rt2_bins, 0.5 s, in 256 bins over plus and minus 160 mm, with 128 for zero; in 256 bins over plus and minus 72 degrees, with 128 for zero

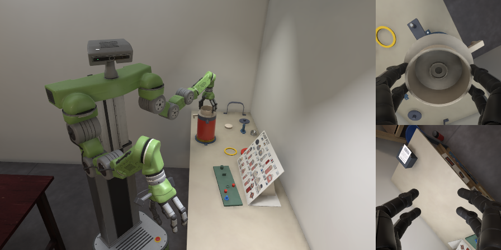R 640 -223 426, 40 -2 -91, -91 7 -40, 64, tips 19 -40 146, 18 40 146, -18 40 146, -18 -40 146. L 27 801 271, 0 0 -100, -99 -13 0, 96, tips 19 57 147, 18 -56 147, -18 -56 147, -18 57 147. Base. Camera 1016 -594 1086, -56 66 -49, 75 66 2

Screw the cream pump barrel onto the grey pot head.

0 128 128 128 128 128 128 125 128 128 128 128 128 128 128 128 128 128 128 128 128 128 128 128 128 29 91 128 128 128 128 127 128 128 127 128 128 129 128 128 128 128
